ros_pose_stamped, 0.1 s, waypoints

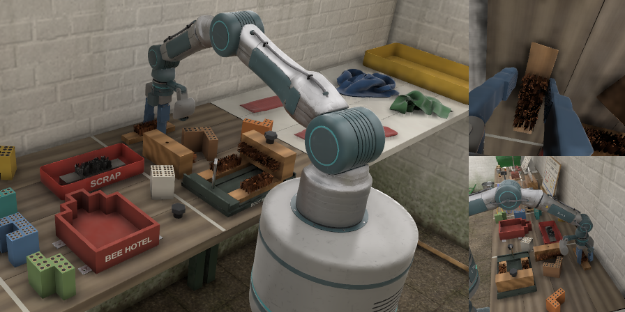R 760 -59 18, 0 1 -100, -100 -5 0, 52. Base. Camera -560 900 843, 62 -62 -48, -66 -75 11
pose: {position: {x: 0.7602, y: -0.0591, z: 0.0181}, orientation: {x: -0.725, y: 0.689, z: 0.003, w: 0.001}}
gripper: {position: 0.0517}
base: {forward: 0.0000, left: 0.0000, turn_left: 0.000}

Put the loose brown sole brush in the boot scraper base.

pose: {position: {x: 0.7605, y: -0.0587, z: 0.0176}, orientation: {x: -0.722, y: 0.692, z: 0.004, w: -0.003}}
base: {forward: 0.0000, left: -0.0001, turn_left: 0.000}
